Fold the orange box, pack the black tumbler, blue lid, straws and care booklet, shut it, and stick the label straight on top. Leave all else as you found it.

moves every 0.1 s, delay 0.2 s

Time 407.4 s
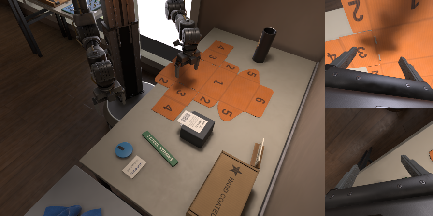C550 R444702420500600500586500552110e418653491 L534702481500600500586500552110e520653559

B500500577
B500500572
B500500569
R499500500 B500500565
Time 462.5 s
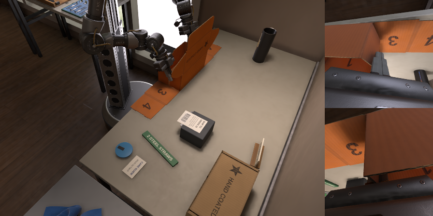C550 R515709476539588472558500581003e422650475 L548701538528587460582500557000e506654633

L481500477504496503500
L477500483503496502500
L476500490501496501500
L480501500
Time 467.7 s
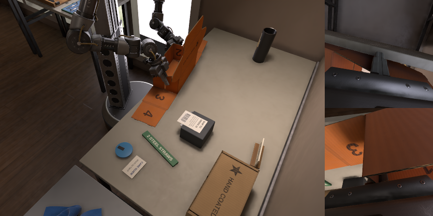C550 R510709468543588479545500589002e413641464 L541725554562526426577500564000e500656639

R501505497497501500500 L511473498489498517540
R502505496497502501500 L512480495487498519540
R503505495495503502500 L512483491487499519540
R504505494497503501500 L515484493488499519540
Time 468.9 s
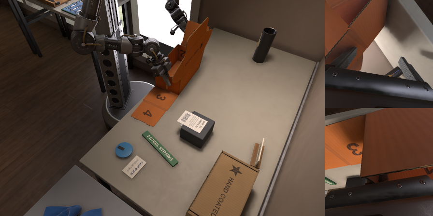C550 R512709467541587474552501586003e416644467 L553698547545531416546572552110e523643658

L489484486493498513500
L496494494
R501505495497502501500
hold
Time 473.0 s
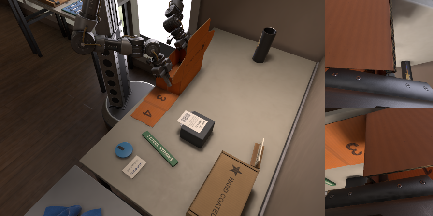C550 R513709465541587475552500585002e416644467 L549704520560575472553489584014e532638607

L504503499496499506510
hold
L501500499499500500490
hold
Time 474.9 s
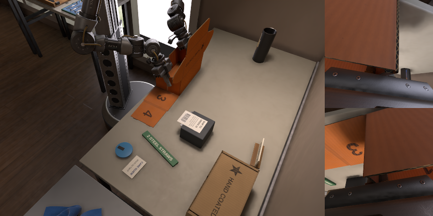C550 R513709466541588475552500586002e416644467 L549706520552579468552501585013e528642612

R501500500500499500522 L501507502
R502499500500499499500 L501505503500500498487
R502495500498500496500
R502490500496500492500
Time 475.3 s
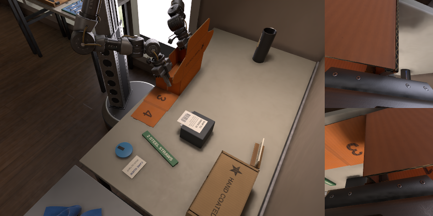C550 R513709466541588475551500586011e416644467 L549706520551580468552501585013e528643612

R501486501494500490500
R502486501494499491500
R507490507496494495500 L500505501
R513494512499487498500e505494481
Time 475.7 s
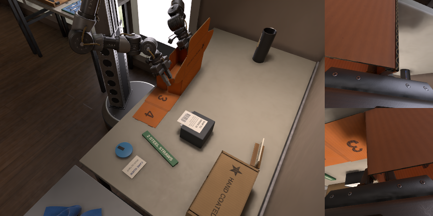C550 R513705466550581470551500586025e414644467 L549706520551580469552500586009e528643612

R517496515500482500500
R517497514501481501500
R517497512501481501500
R517497511500481500500
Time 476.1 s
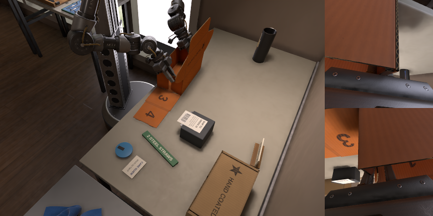C550 R518703470557579478535501594025e415642462 L549706520551580470551500586009e528643612

R517497509500483500500
R516498506501485500500
R515499501501491500500
R513500497
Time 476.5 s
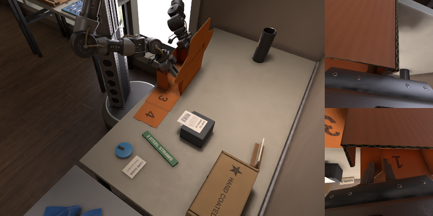C550 R525701474560580492512501599024e421638452 L549706520551580470551500586009e528643612

R508500497
R502497498500499499500
R489483499500498494500 L500504501
R477467499499498489476 L500503501
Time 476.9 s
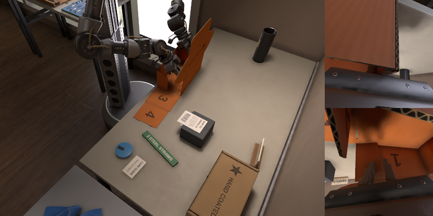C550 R529701474560580496506500600024e426637448 L549706520551580470551500586009e528643612

R467461499499499486500
R463468498499500487500 L499502501
R457482496499504490500 L499503502499502498500
R451493494499507493500 L498503502499503499500
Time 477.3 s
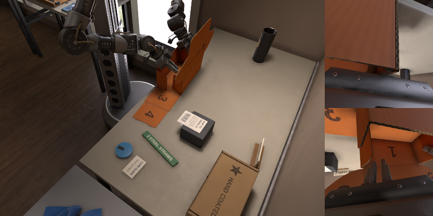C550 R519690473571570497504500600006e414630446 L549706520552580469552500586009e528643612

R447501495499509495500 L496503503500503499500
R445503496499509496500 L495503503500504498500
R444504498499509496500 L495503503499504499500
R445504499499510496500 L495503503499504499500
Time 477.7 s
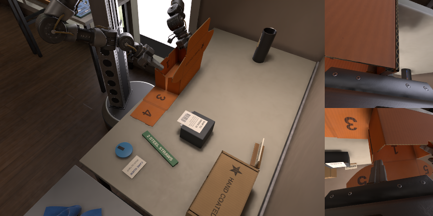C550 R502686471576564492511500599000e394621453 L548706521551580468554500584009e529643613

R448509500499510496500 L494503503500504499500
R450516501499509496500 L494503502499504499500
R456526501498505494500 L494503503499504499500
R463534501498502492500e495507522 L494503503500504499500
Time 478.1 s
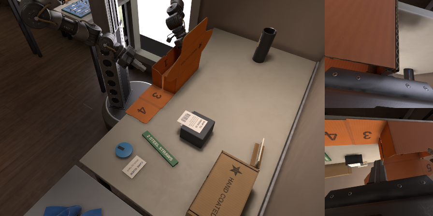C550 R480688471578560481524500597000e378612466 L546706521550579465558500582009e529642615

R470542500498500490500 L495503502499504499500
R476545498498499490500 L497503501
R485547495497499489500 L497504502500502500500
R491548491496499488500
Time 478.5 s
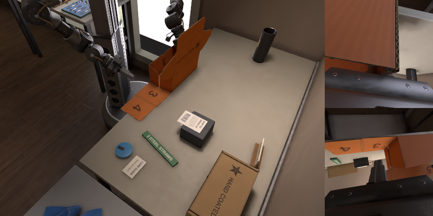C550 R464701472583551476528500596000e375613475 L544706522548579462562500579009e530642617

R498547488496499486500 L498505502
R501544487496499487500 L500505500
R503531492497500491500
R501515497 L500505500
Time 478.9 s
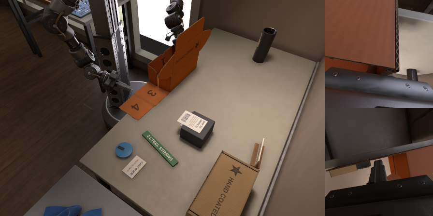C550 R460722468592531475526500597000e385631487 L543706523547579462563500578009e530642618

hold
hold
hold
R514501494
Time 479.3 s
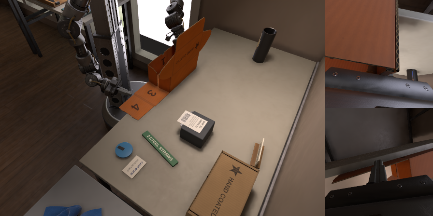C550 R461728467593526474526500596000e396641493 L544706523547580462563500578009e530643618

R527502488500499500500
R535503485
R531503486500498500500
R525502490
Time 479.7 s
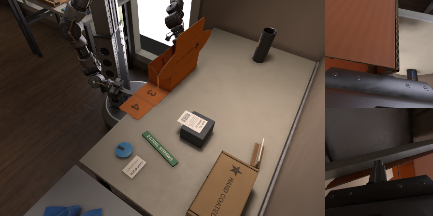C550 R467728464593526475526500597000e398642491 L544706523547580462563500578009e530643618

R515500494
R508495498
R504489499
R502481499
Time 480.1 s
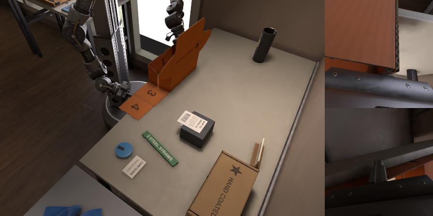C550 R475729460594526476524500597000e402644487 L544706523547580462563500578009e530643618

R502475499502500500540e477481492
R502469495508501499540e474477489 L500505500500501498500
R503468492514503498540e476476486 L501505500501501497500
R507474491519503498540 L503505498503501496500
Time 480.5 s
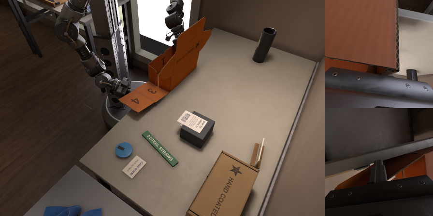C550 R477722460594526477524500597000e396639483 L544706523547580462563500578009e530643618

R510481493522503497540 L506505497503500495500
R512484492523503497540 L509505496
R512484492523503497540 L510505496502499495500
R511482490522503498540 L511505495
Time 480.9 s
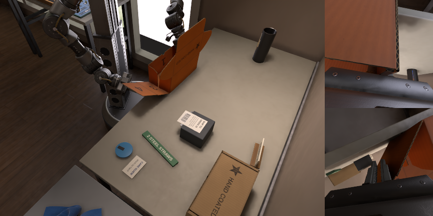C550 R479711456594529480528472592018e389631478 L544706522547580464563498578009e529643616

R510481490523503498540 L512505494502498495500
R510481491522503498540 L512505494
R511481494521503497540 L511505494502498495500
R513480501520502498528 L510505496502498495500
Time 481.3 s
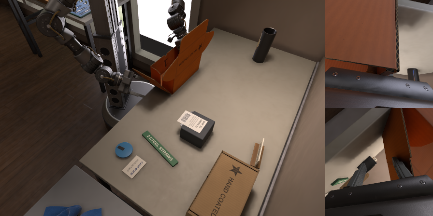C550 R483704453594531485531444577075e386626473 L547706520548580464562498578009e529643614

R515478510520502498500 L510505496
R516476518520503498500 L508505498
R514477521520504498500
R509483515514502498500
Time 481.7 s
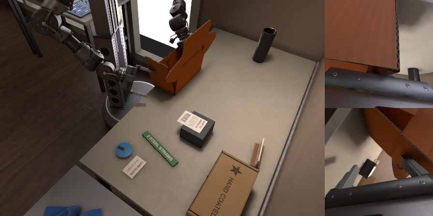C550 R489695454594532491531424557110e384622469 L550706517549580465561498579009e528642612

hold
hold
R501501499500500500500
R501501500 L503505501503499496500
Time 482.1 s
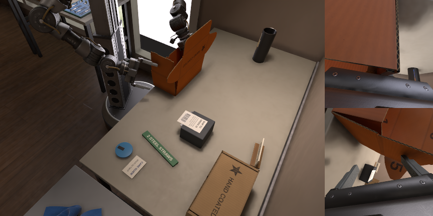C550 R491690459595531493531415543110e382621470 L551706517549580465561498579009e529642612

hold
hold
hold
hold
hold
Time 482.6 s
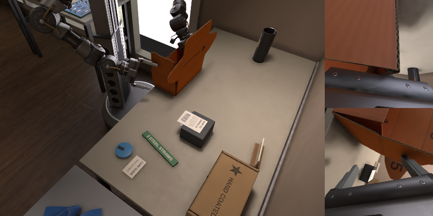C550 R492690459595531493531415543110e382621471 L551706517549580465561498579009e529642612

hold
R501501500
hold
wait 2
R510503511498500502500
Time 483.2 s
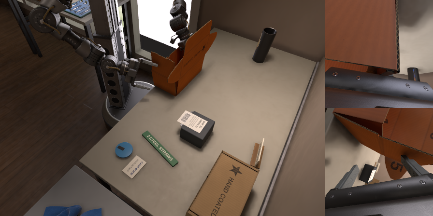C550 R492690459595531493531415543110e382621471 L551706517549580465561498579009e529642612

R519506522497499504500
R523506527496498506500
R521503524495497508500
R521499523493495511500e510508495
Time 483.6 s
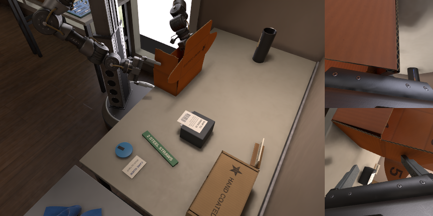C550 R495691463594533493533417545110e384624472 L551706517549580465561498580009e529642612

R523497523491493513476e513508491
R522499519489494515500
R519502512488496515500
R515505506486497516500
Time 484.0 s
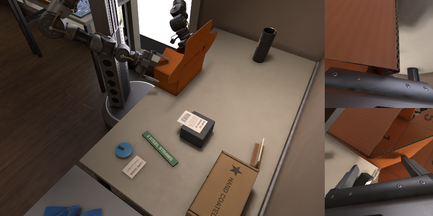C550 R505691474588547495542429556105e388627472 L551706517549580465560498580009e529642612

R512506500483498517500
R510506498482498517500
R510507497482499516495
R508512497484499515500 L501505500502500496500
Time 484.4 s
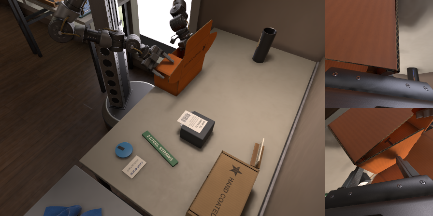C550 R510693476576564486553453570086e394634475 L551706517549580465560498580009e529642611

R506517497486499515490
R504521495488499514500 L500505500501500497500
R505522496489499514469
R503520492490500513500 L500505499500500498500
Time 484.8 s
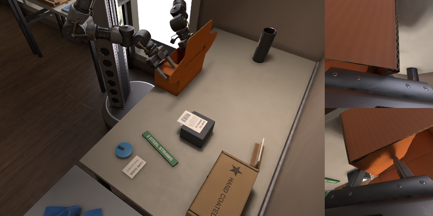C550 R513697474561574472559481579071e402644488 L551706518549580465560498580009e528642611

R502517494492500512500 L499505498499501498500
R501515494494499511494
R499512489495500510500 L499505496499502498500
R498510485494501509500 L499504496498502499500
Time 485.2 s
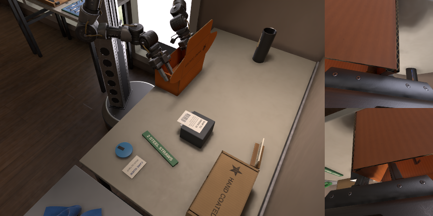C550 R512703471547579461560503580040e413650501 L551706518549580466559499581009e528642612

R496507483494501509470
R496502487494500504500 L499505498498501499500
R497501490494500499500
R499502490492501498500
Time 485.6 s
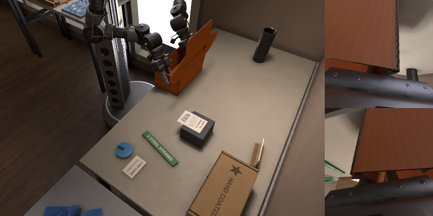C550 R512705467540581457558514580029e419653504 L551706518548580465559500581009e528642612

R501501489490501497500 L500505500
R503501490489501497500
R504499492489501496500
hold
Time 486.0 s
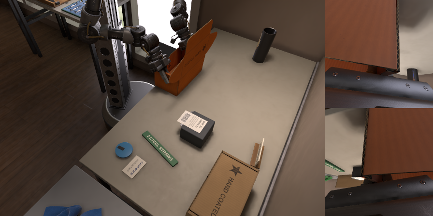C550 R511704466545578457557512581014e415651500 L551706517548580464560500580009e528642612

R502501493493502497497
R503502493499503498496
R504503494504503497508
R505503495508503496500
